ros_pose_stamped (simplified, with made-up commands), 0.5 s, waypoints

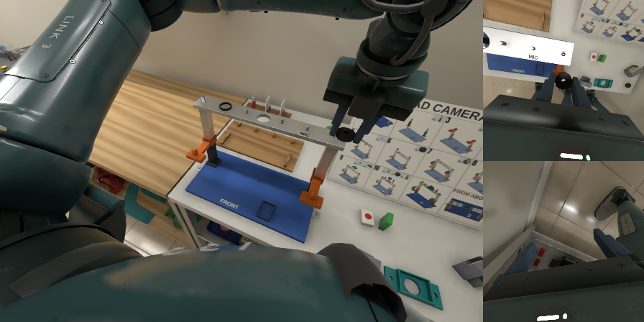R 138 -355 430, 0 -1 -100, -66 76 -1, 110. L 432 -18 1095, 20 -1 -98, -6 -100 0, 31. Base. Head 26 49. Camera 100 34 1328, 60 29 -75, 44 -90 0
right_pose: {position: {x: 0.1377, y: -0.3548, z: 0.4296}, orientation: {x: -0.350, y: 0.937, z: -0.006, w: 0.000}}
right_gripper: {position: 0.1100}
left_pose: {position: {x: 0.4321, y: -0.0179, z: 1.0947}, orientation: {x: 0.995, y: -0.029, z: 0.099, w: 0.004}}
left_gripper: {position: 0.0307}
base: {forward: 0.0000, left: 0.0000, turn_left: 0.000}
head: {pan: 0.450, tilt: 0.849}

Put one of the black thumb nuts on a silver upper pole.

right_pose: {position: {x: 0.1376, y: -0.3549, z: 0.4296}, orientation: {x: -0.349, y: 0.937, z: -0.006, w: 0.000}}
left_pose: {position: {x: 0.4548, y: 0.1692, z: 1.0940}, orientation: {x: 0.974, y: 0.196, z: 0.110, w: -0.028}}
left_gripper: {position: 0.0000}
